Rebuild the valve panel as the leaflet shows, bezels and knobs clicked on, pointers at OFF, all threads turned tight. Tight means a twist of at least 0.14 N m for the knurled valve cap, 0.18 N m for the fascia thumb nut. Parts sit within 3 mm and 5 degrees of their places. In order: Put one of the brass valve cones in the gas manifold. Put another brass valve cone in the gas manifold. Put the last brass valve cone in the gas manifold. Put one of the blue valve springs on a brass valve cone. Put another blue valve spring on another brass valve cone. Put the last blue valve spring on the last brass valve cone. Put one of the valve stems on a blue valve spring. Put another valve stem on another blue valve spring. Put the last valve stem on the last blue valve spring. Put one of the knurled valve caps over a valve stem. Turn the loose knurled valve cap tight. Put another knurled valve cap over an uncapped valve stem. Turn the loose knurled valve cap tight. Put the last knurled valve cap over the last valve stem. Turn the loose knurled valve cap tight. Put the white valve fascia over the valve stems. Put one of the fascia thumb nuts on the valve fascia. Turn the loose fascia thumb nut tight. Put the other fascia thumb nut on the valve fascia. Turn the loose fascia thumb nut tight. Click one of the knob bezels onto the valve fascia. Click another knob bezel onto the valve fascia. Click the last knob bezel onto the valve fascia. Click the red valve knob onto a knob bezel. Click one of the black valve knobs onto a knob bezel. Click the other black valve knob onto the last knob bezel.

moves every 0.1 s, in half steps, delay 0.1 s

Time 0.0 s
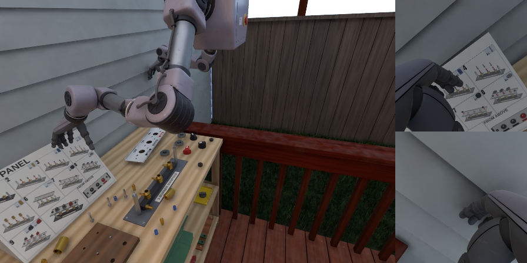C529 R423596625500600500407500536096t515488623i526605624m505606625r484606622l460602603e512561572 L388598410500600500593500464096t515512623i526395624m505394625r484394622l460398603e483547361

hold
Lm500502500
Lm500519499r501511501l500502501
Lm500544485r504542494l505524507
Lm500554462r505562467l511553495
Li500501500m500539457r503548448l512559467
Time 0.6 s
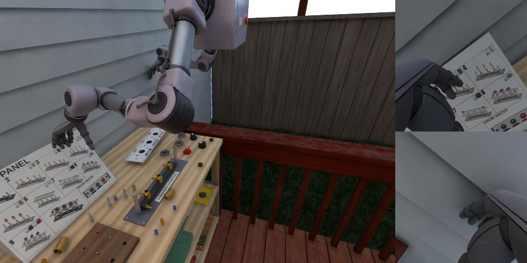C529 R423596625500600500407500536096t515488623i526605624m505606625r484606622l460602603e512561572 L388598410500600500593500464085t515512623i526395624m505430616r487426619l464415609e483547361

Lm500516471r501520459l507536454
Lm500504488r500503478l501509467
Li500499500m500501494r500500492l499498486
Li500501501m500500495l500499494
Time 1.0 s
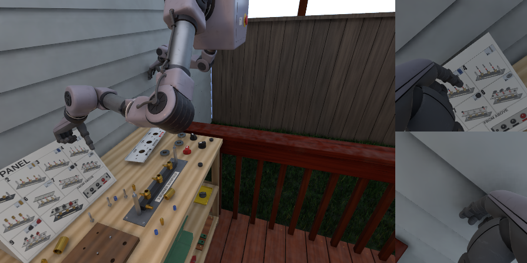C529 R423596625500600500407500536096t515488623i526605624m505606625r484606622l460602603e512561572 L388598410500600500593500464071t515512623i526396624m505457578r489460569l473463564e483547361

R506498496 L501502498499516497500t500497501i499508501
R516496487497500501500 L501508494497542492500t500493501i499512501
R528496475496498500500 L502508486495558491500t500490501i499512500
R538492466494496499500 L503504482497562492500t500490501i499510500
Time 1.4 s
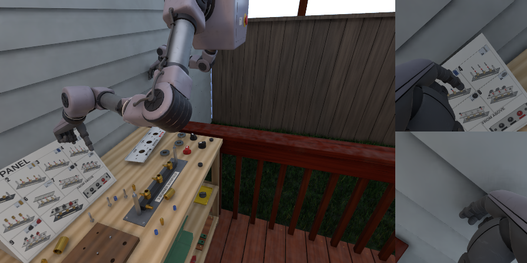C529 R425595623499600499407500536096t515488623i526605624m505606625r484606622l460602603e516562572 L388599409503600498585496447061t515507624i525406626m505456574r489460567l473463560e478542357

R545490461494496499500 L508502475501558494500t500490500i499510500
R548488455492496499500 L512502468502556494500t500489500i499510500
R547488453493498497500 L516502459501552494500t500490500i499510500
R547486453493498497500 L519502456501548494500t500490500i499510500
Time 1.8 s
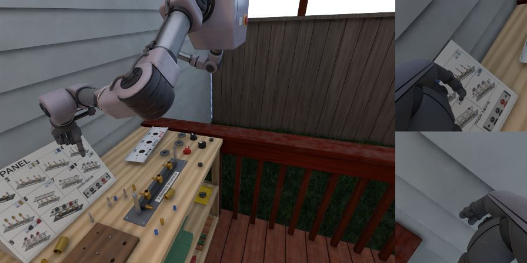C529 R434593615500600495406502534096t515488623i526605624m505606625r484606622l460602603e528564572 L390600403506600496557493418041t515493625i524419626m505456574r489460567l473463560e471529351

R547484451494498498500 L524502449502548494500t500490500i500505500
R547482451494498498500 L530504441502548494500t500491500i500505500
R545484452496502498500 L530504435502548496500t500492500
R547488451498506499500 L532504431503550499500t501491498i499515497m500500499r500500498l500500499
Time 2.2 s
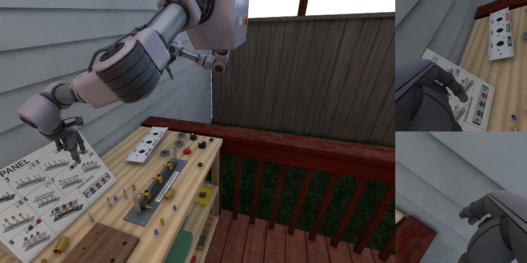C529 R444589605502600492406504533096t515488623i526605624m505606625r484606622l460602603e540564572 L395600392507600494526493404025t515482625i523427626m505456574r489460567l473463560e466518348

R546498448503508499500 L533504427502554501500t500501500i500501500m500500501r500500499l500499500
R543508445506504501500 L534504421504556502500t499500500m500500501
R539512445508502501500 L536504417506560502500r500500501
R537514449510500502500 L538506416507562503500t500499500
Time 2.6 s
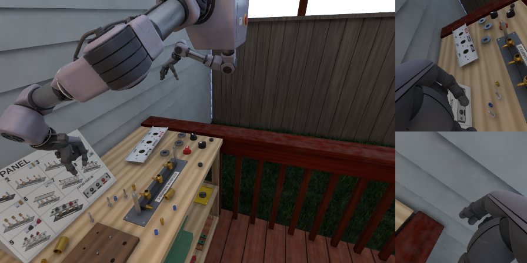C529 R453589594501600495407503537096t515488623i526605624m505606625r484606622l460602603e550567563 L402601377504600494489495401021t515479624i523430626m505457575r489460565l473462560e464514347

R532510457508498501500 L539508425507560503500l500501500
R524508469 L536508437508552501500
R514504482503498499500 L524506458506536501500
L512504481
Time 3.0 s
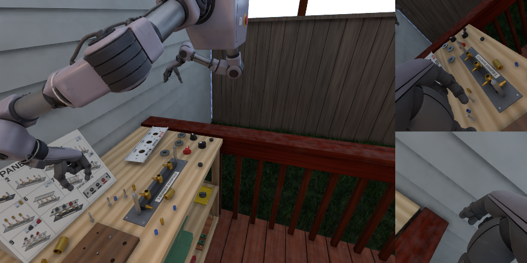C529 R459591586500600500407500536096t515488623i526605624m505606625r484606622l460602603e555569553 L409602362500600500451500413020t515478624i523429626m505456575r489460566l473463560e464517348

R501500498500500500500
hold
L500500500
R500506500 L500504500
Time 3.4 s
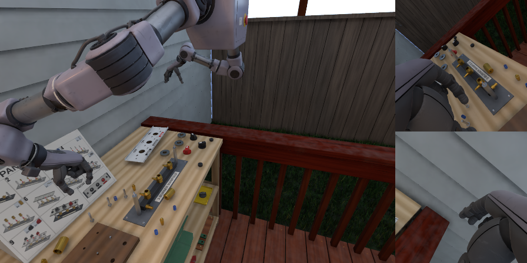C529 R460591586500600500407500536096t515488623i526605624m505606625r484606622l460602603e555569553 L410603361500600500448501414020t515478624i523429626m505456575r489460566l473463560e464517348

R500518500e501518498 L500518500e500518500
R500534500e500536500 L500534500e500532500
R500540500e499546502 L500540500e499538497
R500530500e499534502 L498530499e499528497
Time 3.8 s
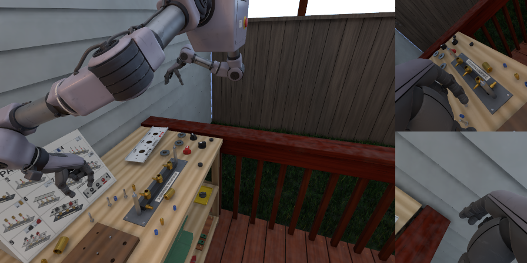C529 R460596586500600500407500536096t515488623i526605624m505606625r484606622l460602603e555575553 L410607361500600500448500414020t515478624i523429626m505456575r489460566l473463560e464523348

L500516500
hold
hold
hold
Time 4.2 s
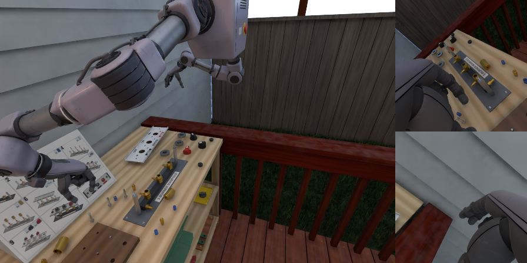C529 R460599586500600500407500536096t515488623i526605624m505606625r484606622l460602603e555577553 L410610361500600500448500414020t515478624i523429626m505456575r489460566l473463560e464525348

L500500500
L500498500
L500488500
L500476500
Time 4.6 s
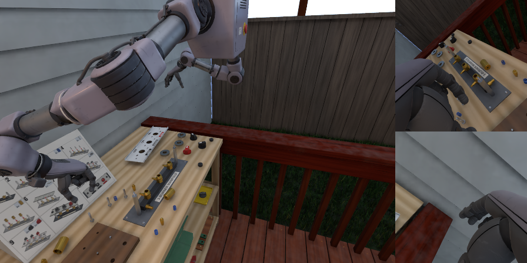C529 R460599586500600500407500536096t515488623i526605624m505606625r484606622l460602603e555577553 L410610361500600500448500414020t515478624i523429626m505456575r489460566l473463560e464524348

L499470497
L498474499
L500484500
L502494501
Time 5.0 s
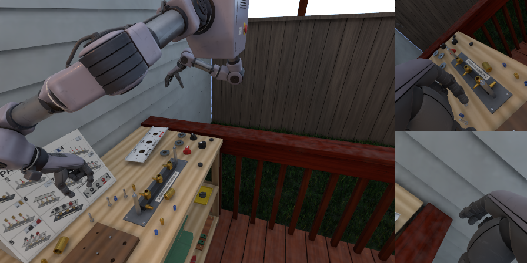C529 R460599586500600500407500536096t515488623i526605624m505606625r484606622l460602603e555577553 L410604361500600500448500414020t515478624i523429626m505456575r489460566l473463560e462515346

hold
hold
hold
B497505497
B491514492
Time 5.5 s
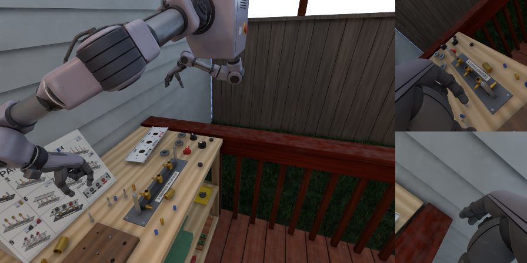C529 R460599586500600500407500536096t515488623i526605624m505606625r484606622l460602603e555577553 L410604361500600500448500414020t515478624i523429626m505456575r489460566l473463560e462515346

B485526485
B479536479
B475546474
B471552470
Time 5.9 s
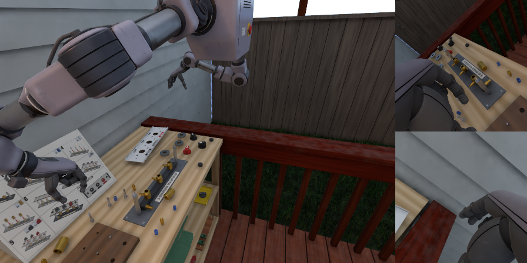C529 R469599573500600500409500541096t515488623i526605624m505606625r484606622l460602603e562577535 L406604352500600500444500417020t515478624i523429626m505456575r489460566l473463560e457515333

B468557467
B466560465
B466562465
B467560466
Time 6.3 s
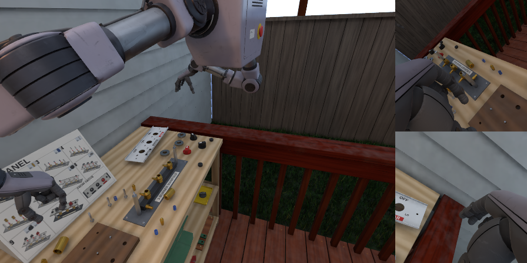C529 R482599551500600500413500550096t515488623i526605624m505606625r484606622l460602603e571577504 L399604336501600500436500423020t515478624i523429626m505456575r489460566l473463560e448515313

R498500501 B469557467
B472549471
B475543474
B480534480
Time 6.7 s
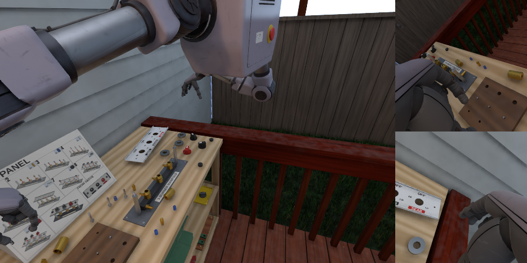C529 R492599529500600500418500557096t515488623i526605624m505606625r484606622l460602603e577577476 L390604323500600500430500429020t515478624i523429626m505456575r489460566l473463560e437515296

B486524486
B493513493
hold
hold
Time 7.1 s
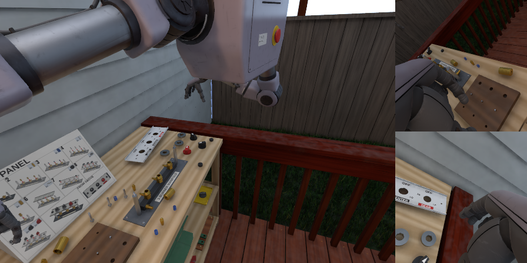C529 R494599523500600500419500559096t515488623i526605624m505606625r484606622l460602603e578577466 L387604319500600500428500431020t515478624i523429626m505456575r489460566l473463560e434515291

hold
L500500500
hold
hold
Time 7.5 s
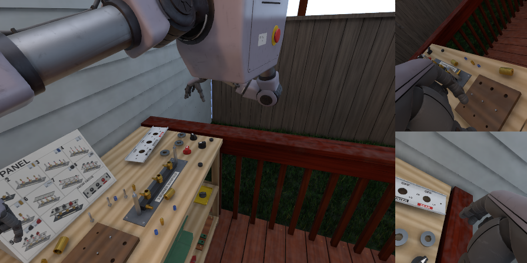C529 R494599523500600500419500559096t515488623i526605624m505606625r484606622l460602603e578577467 L387604319500600500428500431020t515478624i523429626m505456575r489460566l473463560e434515291

hold
L495500505500482500500
L490504511500464500500
L481526518500446500500
L476552525500436500500
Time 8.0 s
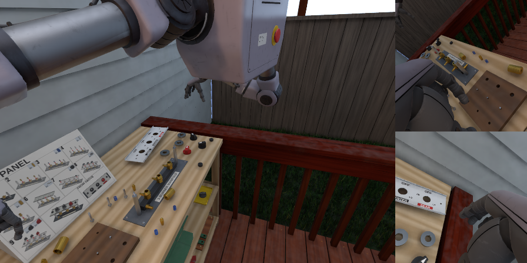C529 R494599523500600500419500559096t515488623i526605624m505606625r484606622l460602603e578577467 L385606321500600500444500417020t515478624i523429626m505456575r489460566l473463560e434513291

L475568533500432500500
L473570533500430502500
L473568531500430502500
L473570531500428502500
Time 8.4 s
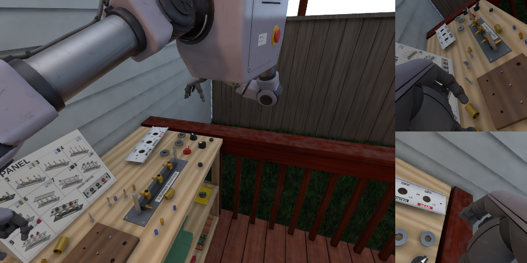C529 R494599523500600500419500559096t515488623i526605624m505606625r484606622l460602603e578577467 L380620327501600500490500400020t515478624i523429626m505456575r489460566l473463560e440527291

L473570533500430502500
L473568533500430502500
L473568531500430502500
L473570531499430504500
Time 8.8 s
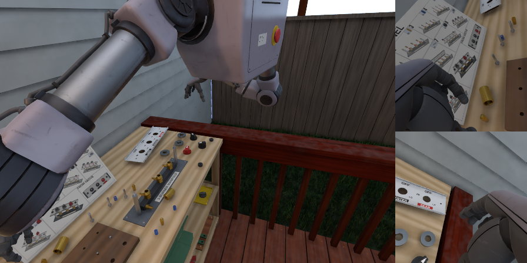C529 R494599523500600500419500559096t515488623i526605624m505606625r484606622l460602603e578577467 L375634333501600500539499408020t515478624i523429626m505456575r489460566l473463560e447542294

L473570531499430504500
L473568531500430502500
L479562523500436502500
L487556518498444502500
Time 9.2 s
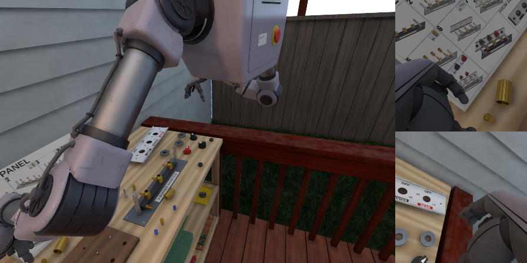C529 R494599523500600500419500559096t515488623i526605624m505606625r484606622l460602603e578577466 L370646338501600501573500432020t515478624i523429626m505456575r489460566l473463560e454555302

L495536509497466504500
hold
hold
hold
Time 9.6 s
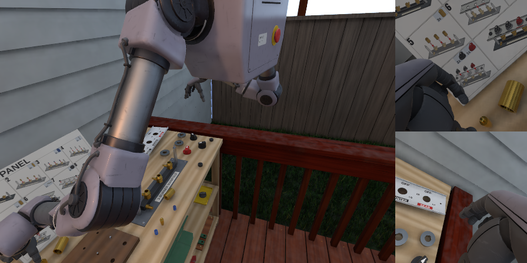C529 R494599523500600500419500559096t515488623i526605624m505606625r484606622l460602603e578577467 L369652340500600500585500448020t515478624i523429626m505456575r489460566l473463560e459565311

L502502502
hold
L502510502t500497500i500504500
L505526505t500495500i500505500
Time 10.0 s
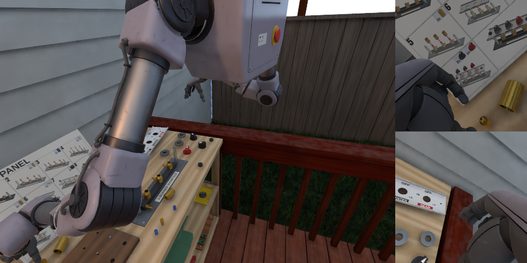C529 R494599523500600500419500559096t515488623i526605624m505606625r484606622l460602603e578577467 L369652340500600500585500448019t515477624i523430626m505456575r489460566l473463560e459565312

L509538509i500506500
L507540507t500496500i500506500
L503536505t500496500i500506500
L500532500t500496500i500506500
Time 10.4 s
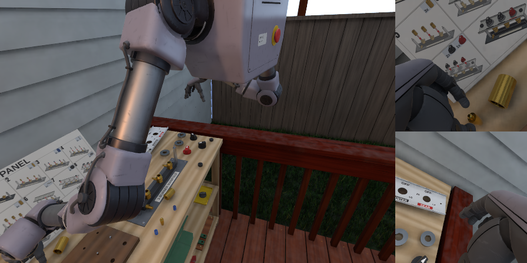C529 R494599523500600500419500559096t515488623i526605624m505606625r484606622l460602603e578577467 L371660341500600500585500448010t515472624i522438626m505456575r489460566l473463560e459569318

L500524500t500496500i500506500
Lt500496500i500506500
L500504500t500496500i500506500
Lt500498499i500504498m500500499
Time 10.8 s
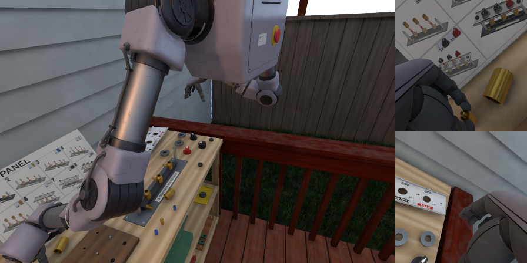C529 R494599523500600500419500559096t515488623i526605624m505606625r484606622l460602603e578577467 L370663342500600500585500448004t515468625i521443627m505456575r489460566l473463560e457570320

Lt500494498i499508496m500500498r500500498l500500499
Lt501489497i499511495m500500497r500500497l500500497
Lt502488497m500500497r500500497
Li499511496m500500497r500500497l500500497
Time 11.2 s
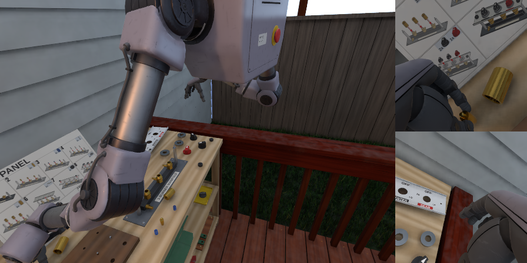C529 R494599523500600500419500559096t515488623i526605624m505606625r484606622l460602603e578577467 L371663341500600500585500448002t514468624i521444625m505456572r489460563l473463557e457570321

L500486500m500500497r500500497
L500460500m500500497r500500497l500500498
L505440511500508500500m500500497r500500497l500500498
L513434536500522500500
